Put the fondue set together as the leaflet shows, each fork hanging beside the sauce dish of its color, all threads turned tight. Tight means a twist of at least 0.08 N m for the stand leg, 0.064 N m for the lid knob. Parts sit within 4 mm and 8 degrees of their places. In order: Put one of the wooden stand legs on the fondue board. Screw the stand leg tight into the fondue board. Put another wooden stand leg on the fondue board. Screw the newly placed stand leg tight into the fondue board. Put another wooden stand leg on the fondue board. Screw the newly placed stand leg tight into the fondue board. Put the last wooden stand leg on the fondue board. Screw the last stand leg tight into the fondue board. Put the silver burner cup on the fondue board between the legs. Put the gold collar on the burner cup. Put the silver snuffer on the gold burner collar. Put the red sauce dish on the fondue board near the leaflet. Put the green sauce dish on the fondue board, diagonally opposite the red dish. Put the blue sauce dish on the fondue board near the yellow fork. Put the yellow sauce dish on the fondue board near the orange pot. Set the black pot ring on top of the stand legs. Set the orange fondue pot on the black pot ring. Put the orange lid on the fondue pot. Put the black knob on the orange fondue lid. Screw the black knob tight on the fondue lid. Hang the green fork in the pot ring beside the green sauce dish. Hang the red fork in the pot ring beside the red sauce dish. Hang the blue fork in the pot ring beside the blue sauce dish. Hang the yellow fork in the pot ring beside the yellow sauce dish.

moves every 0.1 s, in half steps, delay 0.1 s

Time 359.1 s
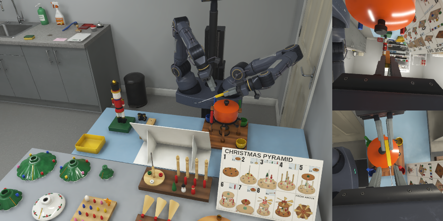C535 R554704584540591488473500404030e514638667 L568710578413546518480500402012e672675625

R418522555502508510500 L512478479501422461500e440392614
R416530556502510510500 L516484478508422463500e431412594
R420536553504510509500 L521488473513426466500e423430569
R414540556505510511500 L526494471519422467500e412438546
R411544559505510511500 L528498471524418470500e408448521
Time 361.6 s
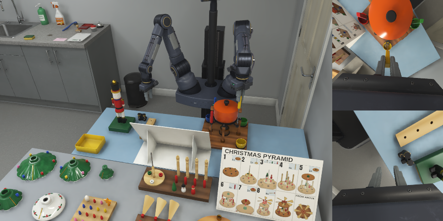C535 R456757649500600500437500422030e487640691 L586710560500600500588500548012e600640636

R502498500
R504498499 L504500501
R504498501
hold
hold
hold
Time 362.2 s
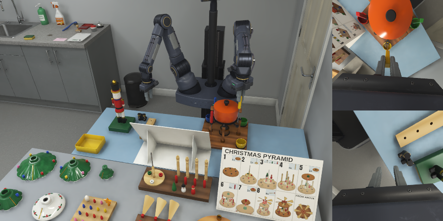C535 R456757649500600500437500422030e487640691 L586710560500600500588500548012e600640636

L501502504
L499506506
L499506506
L501506504
L502506502
L502504502
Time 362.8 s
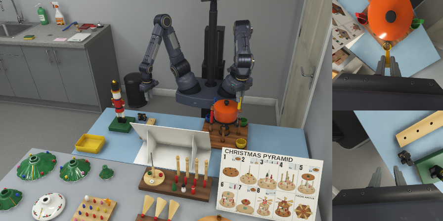C535 R456757649500600500437500422030e487640691 L586712561500600500588500548012e600640637

L500504502
L500504502
L500504502
L502504502
L502504502
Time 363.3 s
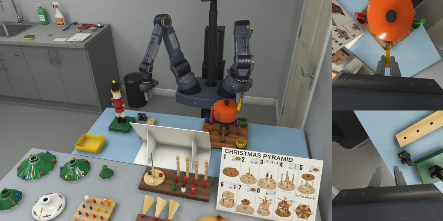C535 R456757649500600500437500422030e487640691 L586713561500600500588500548012e600640636

L502504502
L500504502
hold
hold
L502498502
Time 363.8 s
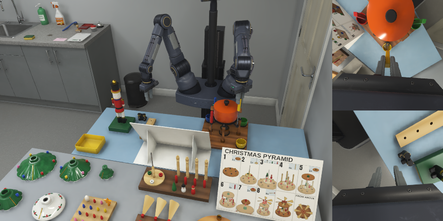C535 R456757649500600500437500422030e487640691 L586715561500600500588500548012e599640636

hold
L502504502
L502516502
L502534502
L503554503
L503568503
L502572502
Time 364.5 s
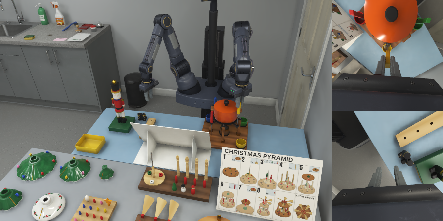C535 R456757649500600500437500422030e487640691 L586722561500600500588500548012e598641635

L500564502
L500548502
L502534502
L502522502
L502514502
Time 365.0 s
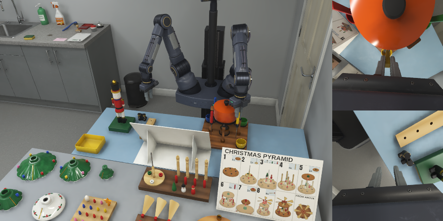C535 R456757649500600500437500422030e487640691 L586738561500600500588500548012e595643630

hold
L500500502
hold
hold
L502498502500500500516
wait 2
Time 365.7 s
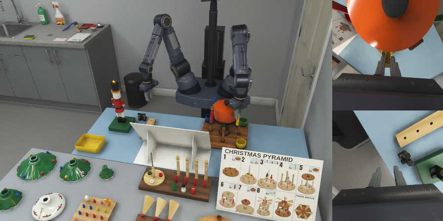C535 R456757649500600500437500422030e487640691 L586740561500600500588500548012e594643629

hold
hold
hold
L500492502
L500476502
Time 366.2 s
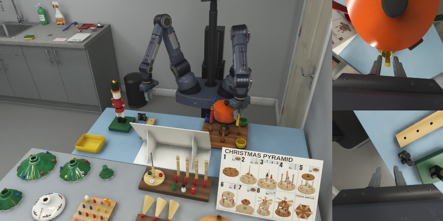C535 R456757649500600500437500422030e487640691 L586740561500600500588500548028e594643629

L502456502
L509438502
L525426501e522488524
L555428500
L584434500
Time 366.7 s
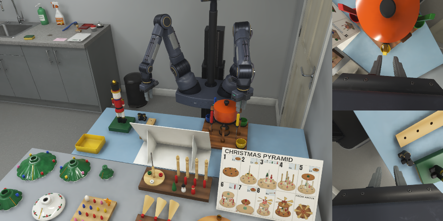C535 R456757649500600500437500422030e487640691 L590725561500600500588500548028e599641634

L611442500
L619450500
L615460499
L596472499
L567484499
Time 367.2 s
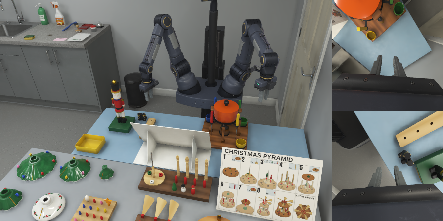C535 R456757649500600500437500422030e487640691 L619711560500600500588500548028e613639637

L537494500
L517498502
hold
hold
hold
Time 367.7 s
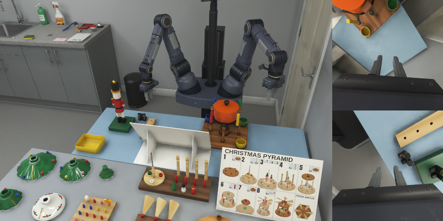C535 R456757648500600500437500422030e487640691 L626710559500600500588500548028e616639636

hold
hold
hold
hold
hold
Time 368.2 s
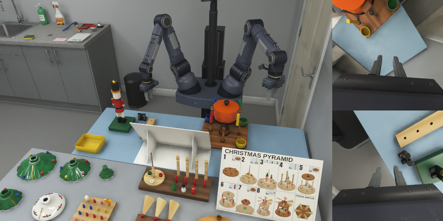C535 R456757649500600500437500422030e487640691 L626710559500600500588500548028e616639636

hold
hold
hold
hold
hold
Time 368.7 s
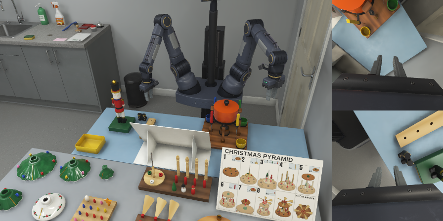C535 R456757649500600500437500422030e487640691 L626710559500600500588500548028e616639636

done
